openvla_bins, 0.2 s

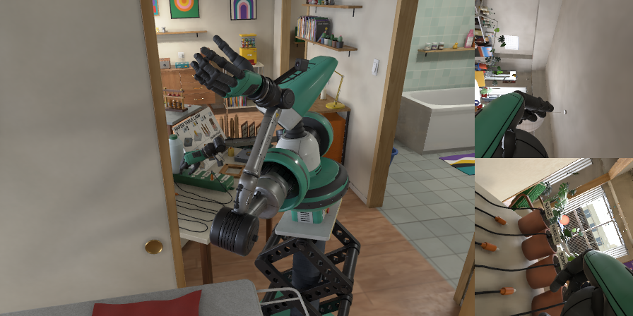R -253 72 1705, -44 68 59, -83 -6 -55, 17, tips 15 25 125, 15 69 125, 6 44 74, -10 40 66, -22 39 60. L -51 -222 698, -73 -64 -25, 17 -52 84, 96, tips 15 12 123, 21 -106 124, 4 -106 125, -13 -107 122, -28 -104 102. Base. Camera 891, -3 -91 -42

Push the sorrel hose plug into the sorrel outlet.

117 134 125 151 110 125 44 128 128 128 128 128 128 128 128 128 128 128 128 128 128 128 128 128 128 128 128 128 255 128 128 128 128 128 128 128 128 128 128 128 128 128 128 128 128 128 128
